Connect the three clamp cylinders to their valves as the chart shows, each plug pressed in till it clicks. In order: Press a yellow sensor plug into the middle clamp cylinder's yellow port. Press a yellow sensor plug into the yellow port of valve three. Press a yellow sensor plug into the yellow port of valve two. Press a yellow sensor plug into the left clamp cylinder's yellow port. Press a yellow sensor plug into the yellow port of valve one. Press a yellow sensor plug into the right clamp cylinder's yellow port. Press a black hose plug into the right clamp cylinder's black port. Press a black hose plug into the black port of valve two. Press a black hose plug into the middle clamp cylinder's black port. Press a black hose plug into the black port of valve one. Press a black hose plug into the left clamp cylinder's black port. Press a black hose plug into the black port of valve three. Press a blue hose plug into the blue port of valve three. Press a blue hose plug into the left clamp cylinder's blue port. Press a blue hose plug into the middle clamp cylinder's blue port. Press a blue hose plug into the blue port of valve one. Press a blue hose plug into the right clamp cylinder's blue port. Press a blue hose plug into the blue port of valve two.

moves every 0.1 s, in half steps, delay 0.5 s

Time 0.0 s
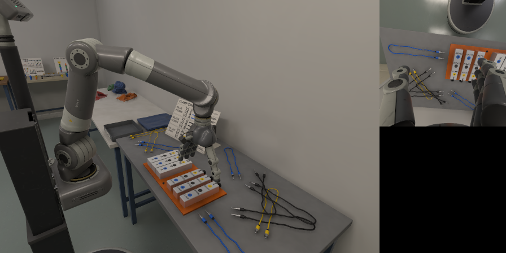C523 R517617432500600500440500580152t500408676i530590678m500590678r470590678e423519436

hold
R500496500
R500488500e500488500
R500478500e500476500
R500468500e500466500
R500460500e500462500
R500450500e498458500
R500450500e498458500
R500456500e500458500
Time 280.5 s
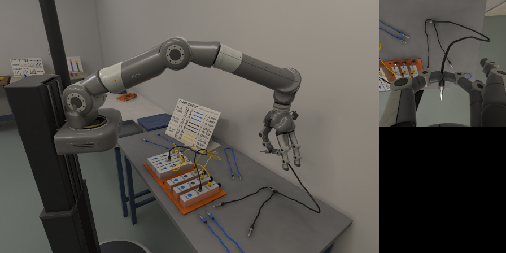C523 R590607443500600500544500410000t500487658i530595676m500509661r470595676e493516448

B447500500
B454500500
B465500500
B479500500
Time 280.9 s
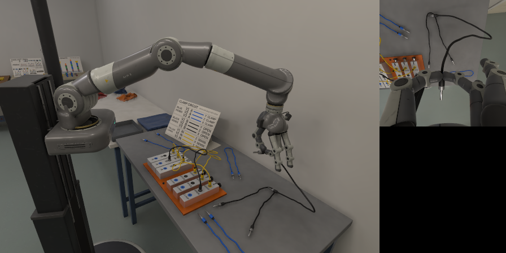C523 R580607442500600500544500410000t500487658i530595676m500509661r470595676e483516446

hold
hold
hold
hold
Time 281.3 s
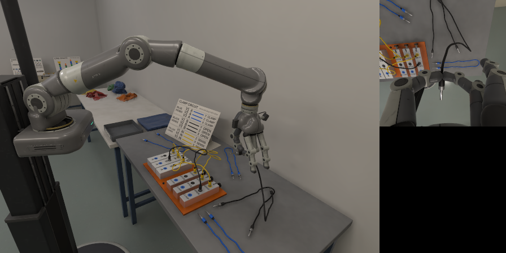C523 R557606438501600500544500410000t500487658i530595676m500509661r470595676e461516442

hold
hold
hold
hold
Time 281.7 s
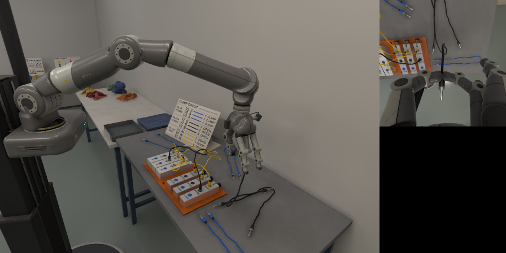C523 R552607437501600500544500410000t500487658i530595676m500509661r470595676e455516441

hold
hold
hold
hold
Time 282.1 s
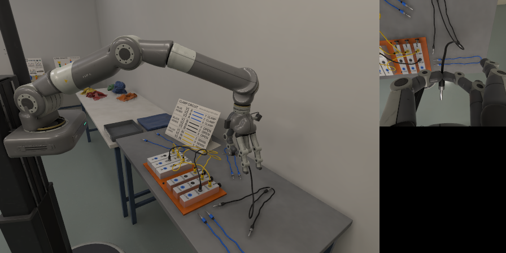C523 R552607437500600500544500410000t500487658i530595676m500509661r470595676e455516441

hold
hold
hold
hold
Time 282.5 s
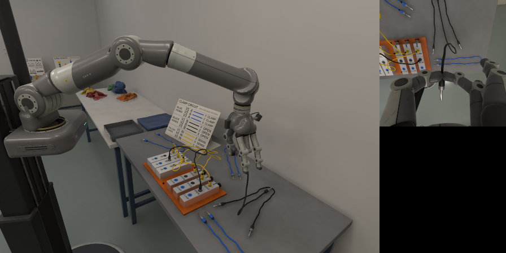C523 R552607437500600500544500410000t500487658i530595676m500509661r470595676e455516441

hold
hold
hold
hold
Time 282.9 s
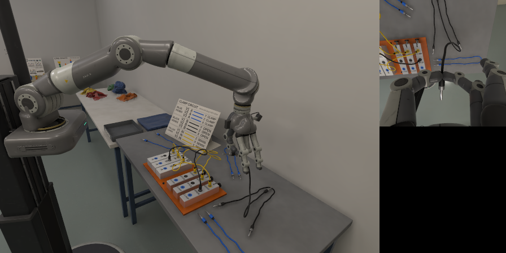C523 R552607437500600500544500410000t500487658i530595676m500509661r470595676e455516441

hold
hold
hold
hold
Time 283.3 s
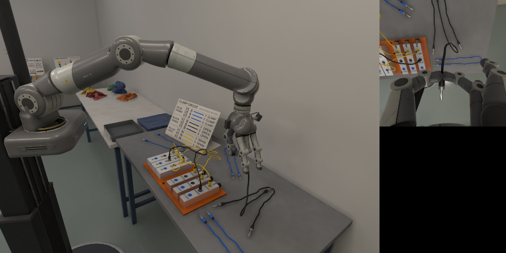C523 R552607437500600500544500410000t500487658i530595676m500509661r470595676e455516441

hold
hold
R490488487
R481478473
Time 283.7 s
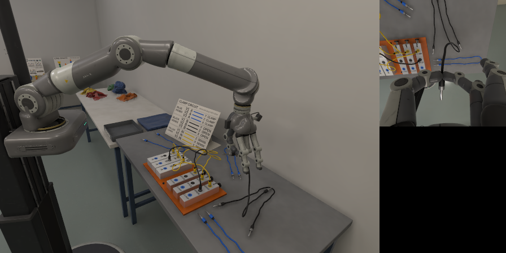C523 R552607437500600500544500410000t500487658i530595676m500509661r470595676e455516441

R471466456500498500500
R461462448500498502500
R459460444500498502500
R459462446
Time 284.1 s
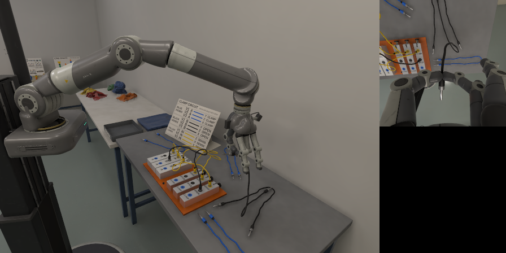C523 R552607437500600500544500410000t500487658i530595676m500509661r470595676e455516441

R462464451500498500500
R469470458
R477478469
R484484478
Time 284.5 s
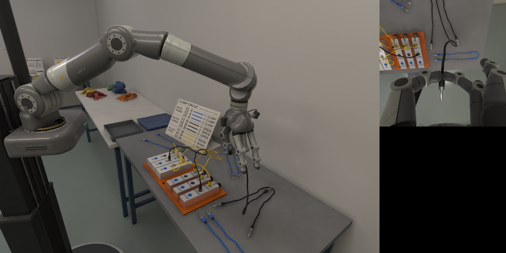C523 R546600428500600500545500411000t500487658i530595676m500509661r470595676e450507437

R492490489
hold
hold
hold
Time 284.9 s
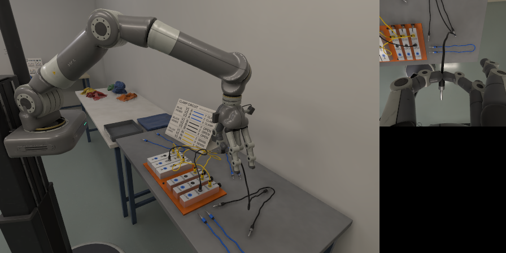C523 R538593418501600500546500411000t500487658i530595676m500509661r470595676e443498433

hold
hold
R495504507502498498500
R490510516503498493500
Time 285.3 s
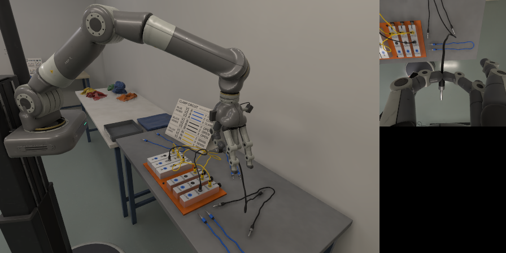C523 R536590415500600500546500411000t500487658i530595676m500509661r470595676e441496432

R484512525502500488500
R479514534503502483500
R472520543503504479500
R471524547502504473500
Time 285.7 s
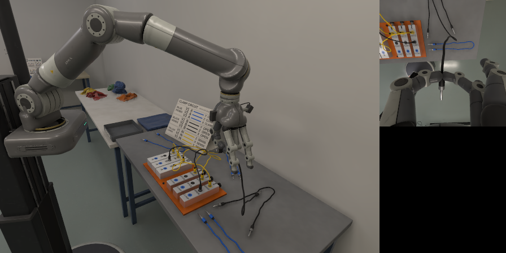C523 R536591415500600500546500411000t500487658i530595676m500509661r470595676e442496432

R470526553501504471500
R466528556501504469500
R466528556501504469500
R466528556503504467500
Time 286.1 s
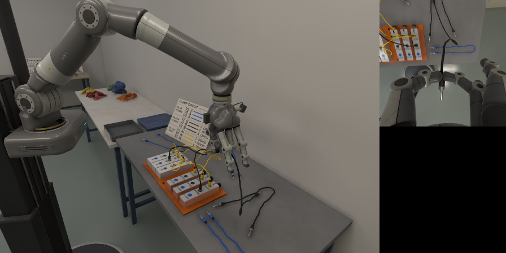C523 R533593420508600502546498411000t500487658i530595676m500509661r470595676e436490433

R468528554503504467500
R468528554503502467500
R470528553503500469500
R471528549503498469500
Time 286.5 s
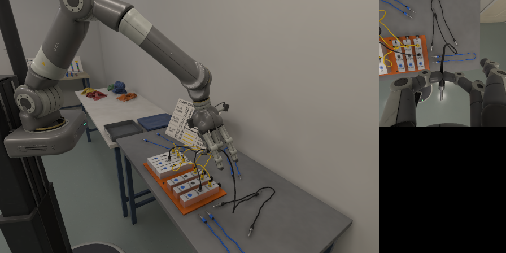C523 R527600431529596503542490410000t500487658i530595676m500509661r470595676e424480437

R473528549505494469500
R477528548507490468500e527518479
R481528548511488470500e540528473
R484532553515484469500
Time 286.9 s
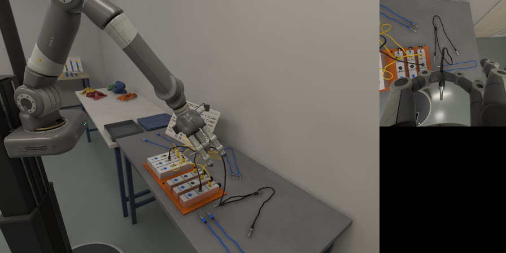C523 R519606445554584503536481409000t500487658i530595676m500509661r470595676e416474441

R484536553522482470500
R484540551526480472500
R483546543530482473500e583596438
R479554534535484476500e587612450
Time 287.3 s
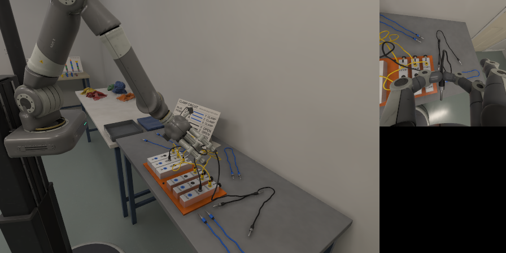C523 R514612456571570509535476410000t500487658i530595676m500509661r470595676e422478437

R479562524535486478500e584624458
R485568510531490479500e578634467
R492576501525492482500e565640473
R500580500521494482500e551644467
